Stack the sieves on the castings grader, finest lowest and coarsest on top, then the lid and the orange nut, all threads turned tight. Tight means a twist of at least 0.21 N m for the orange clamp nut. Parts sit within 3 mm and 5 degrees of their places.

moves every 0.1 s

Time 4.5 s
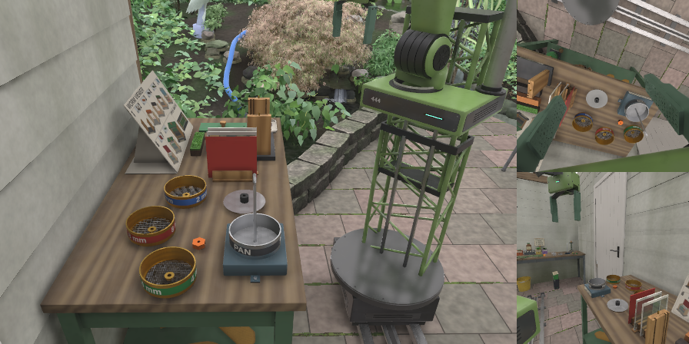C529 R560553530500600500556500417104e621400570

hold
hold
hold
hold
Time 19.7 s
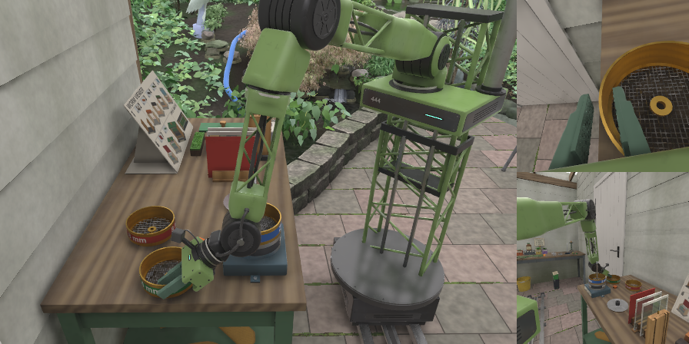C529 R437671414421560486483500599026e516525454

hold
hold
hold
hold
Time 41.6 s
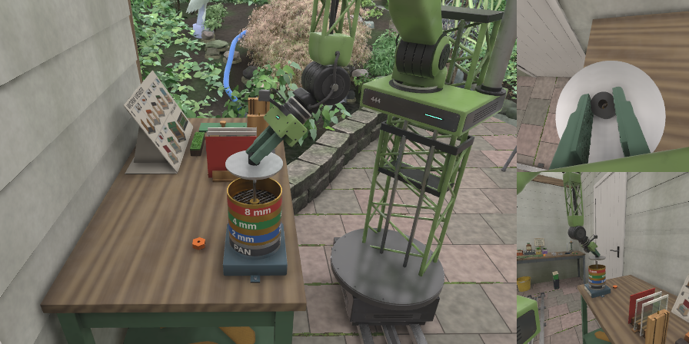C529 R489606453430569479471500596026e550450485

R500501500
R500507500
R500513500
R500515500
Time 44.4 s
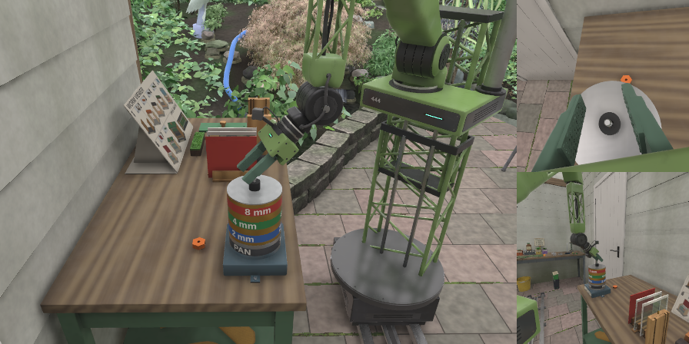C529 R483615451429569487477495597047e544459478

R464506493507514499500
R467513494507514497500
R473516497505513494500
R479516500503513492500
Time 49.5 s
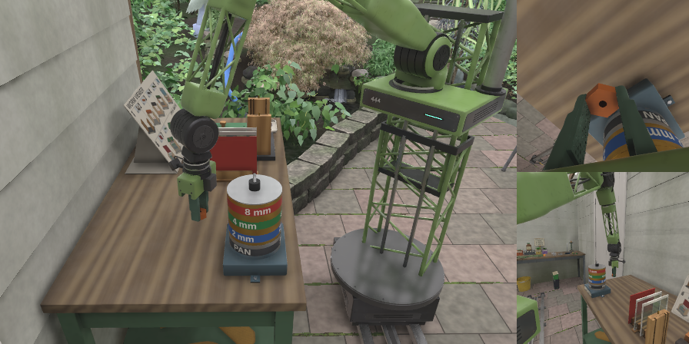C529 R458652460498600499538502593032e505487491

R512448493499486503500
R515449494499484502500
R518450493499481502500
R523453493500478502500
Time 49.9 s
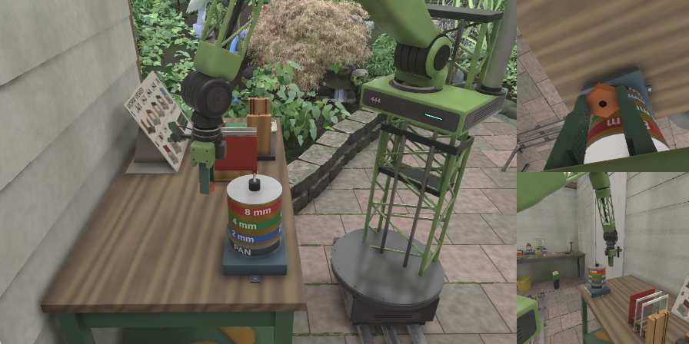C529 R466627456494600496510505599032e518469495

R528456494501476501500
R535463495502474500500
R542472496503473499500
R543484497503475497500
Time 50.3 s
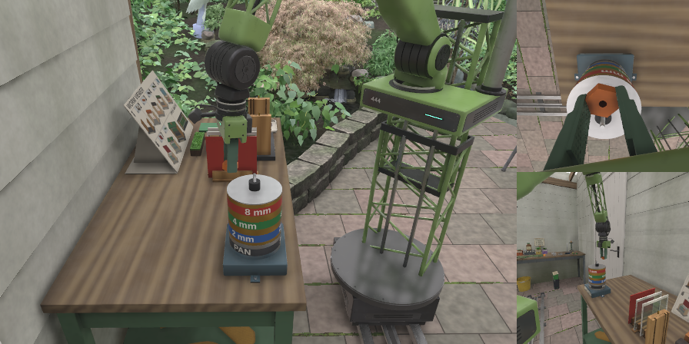C529 R482613454495600497471502596032e532454497

R539495499503480496500
R530502500503487497500
R521503500502493498500
R511502500501497498500
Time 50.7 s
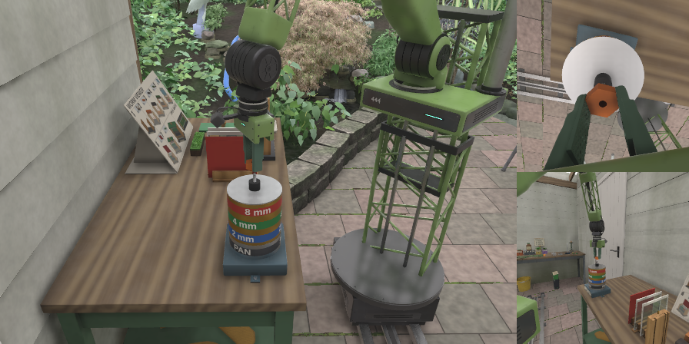C529 R494613454500600500455500589032e538451494

hold
hold
hold
R500504500
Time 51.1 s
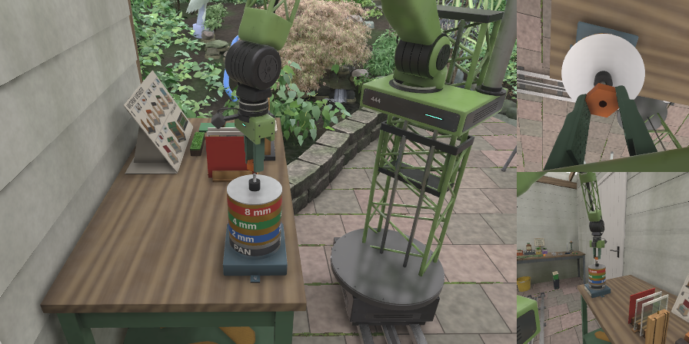C529 R494613454500600500455500589032e538451494

R500507500
R500509500
R500508500
R500508500
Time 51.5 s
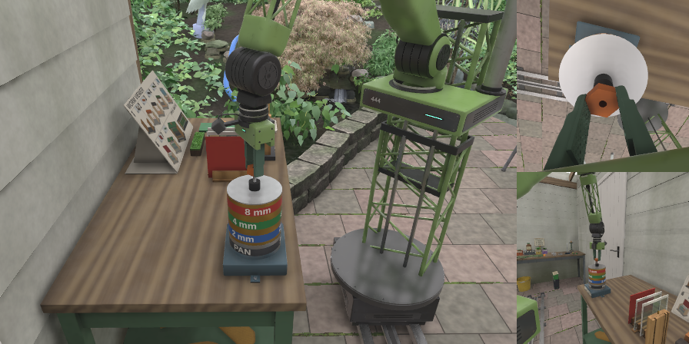C529 R494616454500600500455500589032e537453493

R500509500
R500509500500500501500
R500507500
R500504500
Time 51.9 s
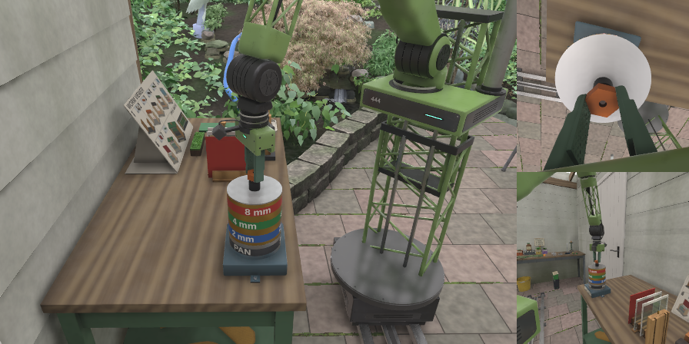C529 R494620454500600500455500589032e535455491

hold
hold
R500501500500508500500
R500501500500517500500
R500501500500527500500
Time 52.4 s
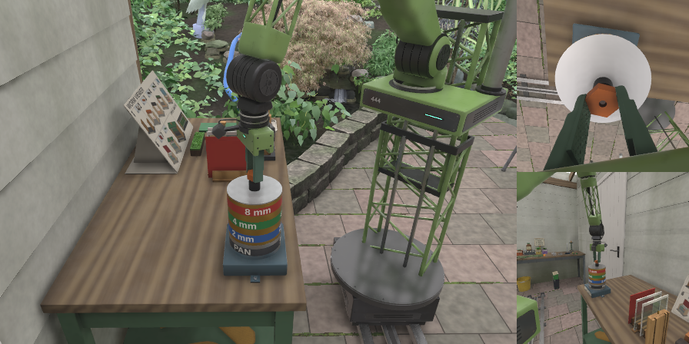C529 R494620454500600500466500594032e535455491

R500501500500536500500
R500501500500541500500
R500501500500542500500
R500501500500541500500
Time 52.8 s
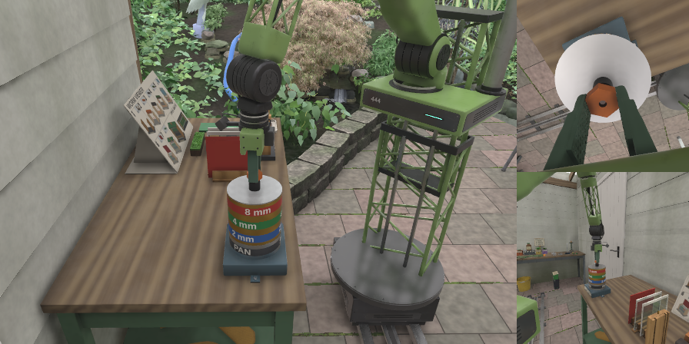C529 R494620454500600500514500599032e535455491

R500501500500541500500
R500501500500541500500
R500501500500542500500
R500501500500542500500
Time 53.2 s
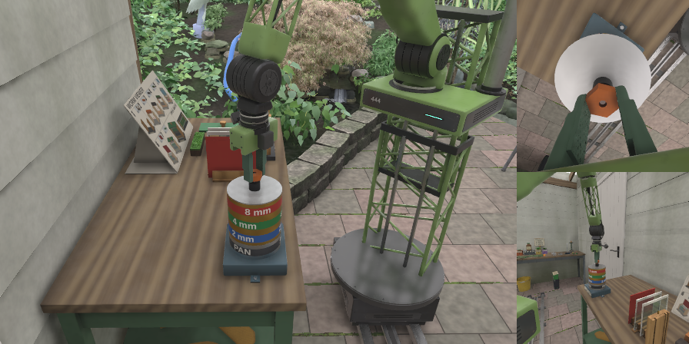C529 R494620454500600500574500568032e535455491

R500501500500541500500
R500501500500541500500
R500501500500542500500
R500501500500542500500
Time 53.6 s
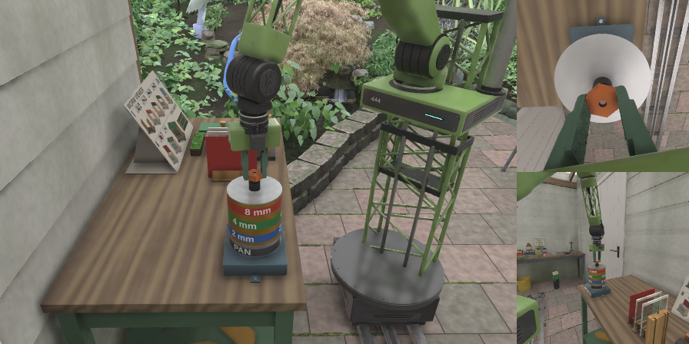C529 R494620454500600500599500513032e535455491

R500501500500541500500
R500501500500541500500
R500501500500542500500
R500501500500542500500
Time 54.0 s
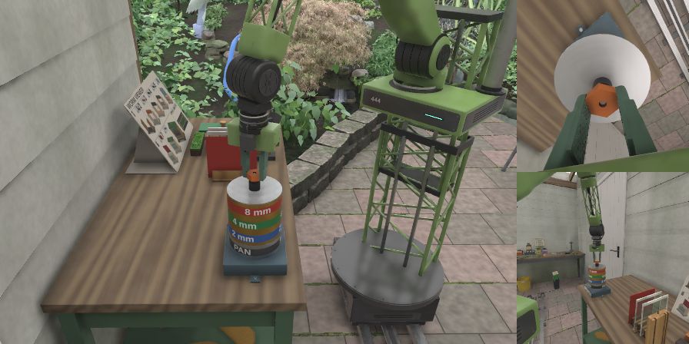C529 R494620454500600500592500461032e535455491

R500501500500541500500
R500501500500541500500
R500501500500541500500
R500501500500542500500
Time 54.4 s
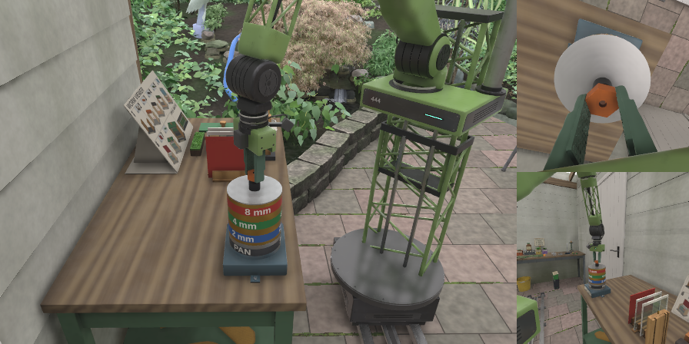C529 R494620454500600500546500411032e535455491

R500501500500542501500
R500501500500541501500
R500501500500541500500
R500502500500542500500
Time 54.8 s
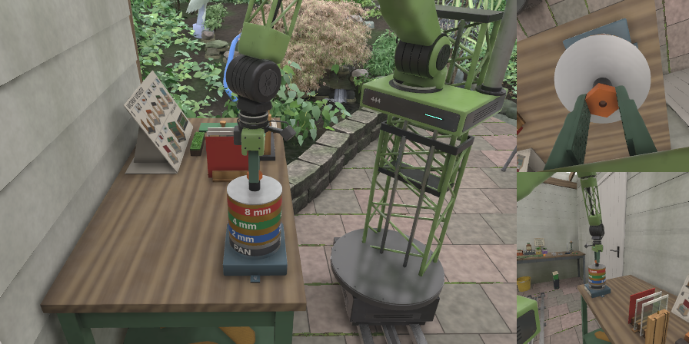C529 R494620454500600500486500401032e535455491

R500502500500542501500
R500502500500541500500
R500502500500541500500
R500502500500541501500
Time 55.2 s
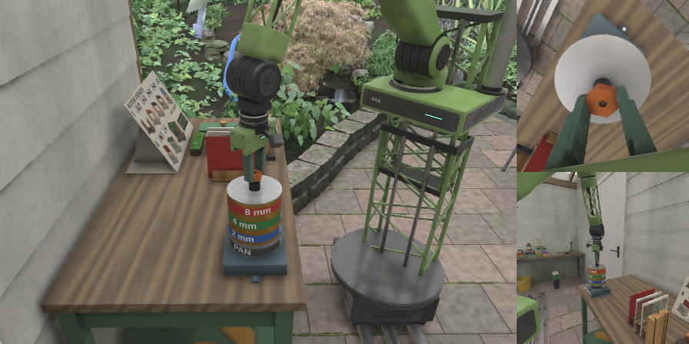C529 R494620454500600500432500427032e535455491

R500502500500542500500
R500502500500542500500
R500502500500541500500
R500502500500541500500
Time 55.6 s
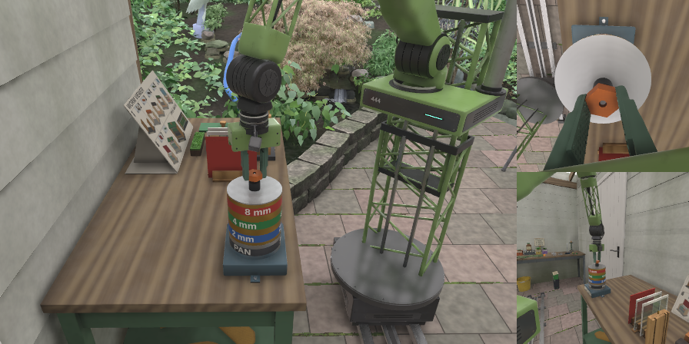C529 R494620454500600500404500472032e535455491

R500502500500542500500
R500502500500542500500
R500502500500540500500
R500502500500532500500
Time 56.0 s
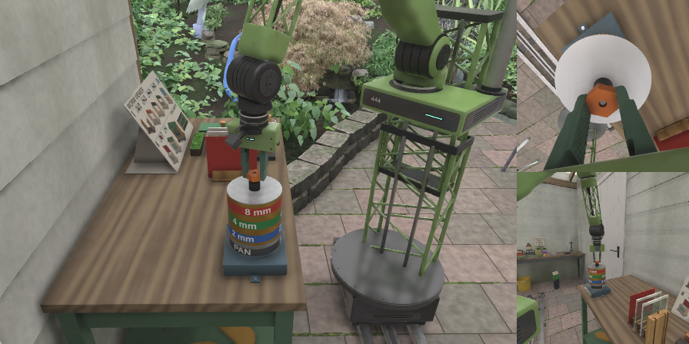C529 R494620454500600500405500532032e535455491

R500502500500522500500
R500502500500512500500
hold
hold
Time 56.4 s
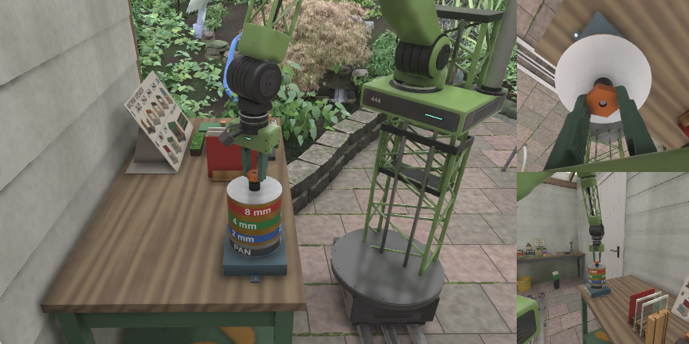C529 R494620454500600500418500557032e535455491

R500502500500500500515
hold
hold
hold
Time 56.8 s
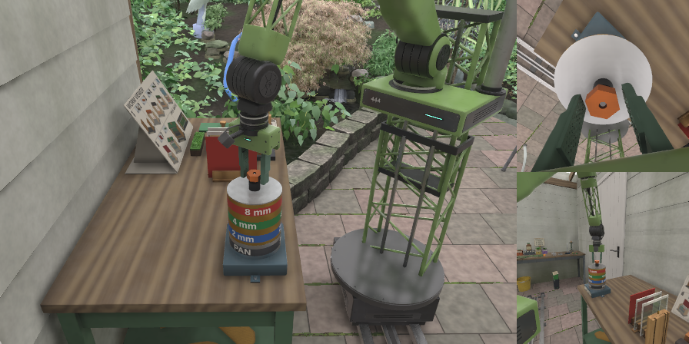C529 R494621454500600500418500557047e535456491

R500499500500499500500
R500501500500493500500
R500502500500484500500
R500501500500472500500
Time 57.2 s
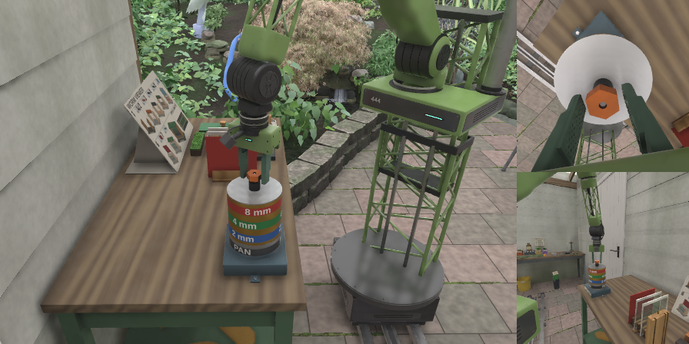C529 R494621454500600500412500547047e535456491

R500500500500463500500
R500500500500460500500
R500500500500459500500
R500500500500459500500
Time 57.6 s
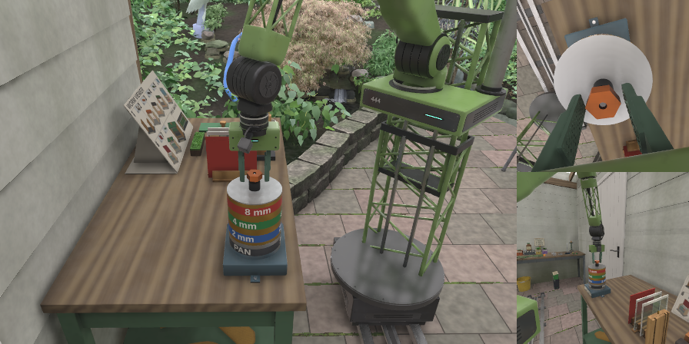C529 R494621454500600500400500491047e535456491

R500500500500459500500
R500500500500459500500
R500500500500459500500
R500500500500459500500
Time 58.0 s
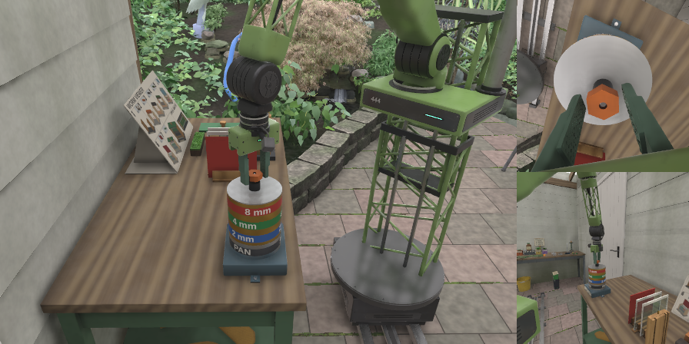C529 R494621454500600500424500435047e535456491

R500500500500459500500
R500500500500459500500
R500500500500459500500
R500500500500459500500
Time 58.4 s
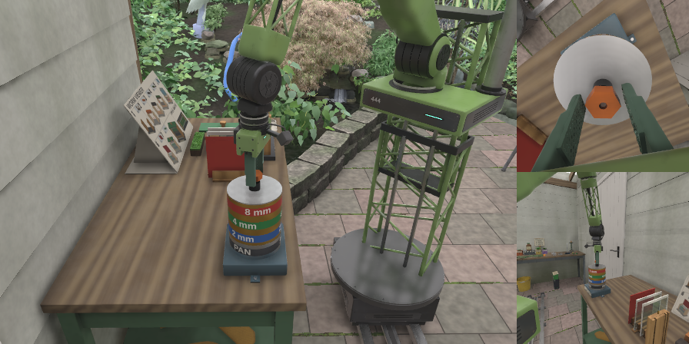C529 R494621454500600500476500403047e535456491

R500501500500459500500
R500500500500459500500
R500500500500459500500
R500500500500459500500
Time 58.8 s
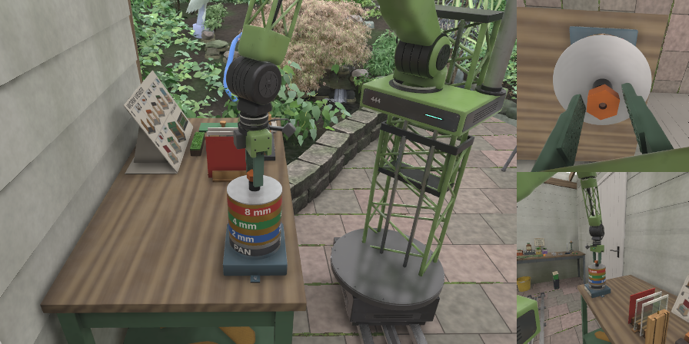C529 R494621454500600500537500407047e535456491

R500500500500459500500
R500500500500459500500
R500500500500459500500
R500500500500459501500
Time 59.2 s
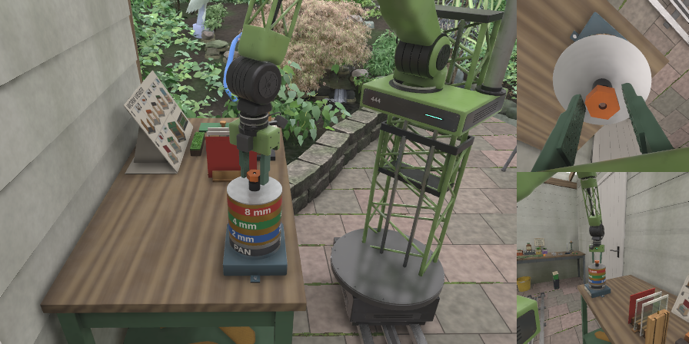C529 R494621454500600500584500446047e535456491

R500500500500459501500
R500500500500459500500
R499500500501459500500
R500500500501459500500
